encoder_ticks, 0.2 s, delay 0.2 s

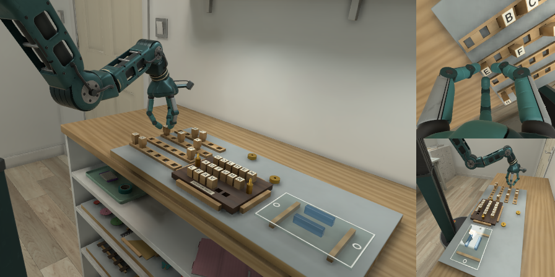R joints 20 22 91 1 -77 163, 514 -186 67, -11 -14 -98, -99 12 9, 25, tips 0 -21 153, 18 10 152, -18 10 152. Torso joints 752. Base. Camera -396 -437 402, 92 11 -37, 14 -99 6
2281,2295,3081,2062,1175,3902,25,0,-21,153,18,10,152,-18,10,152,752,0,0,2048

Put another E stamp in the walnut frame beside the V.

2281,2294,3070,2063,1186,3904,22,0,-18,153,16,9,152,-16,9,152,752,0,0,2048
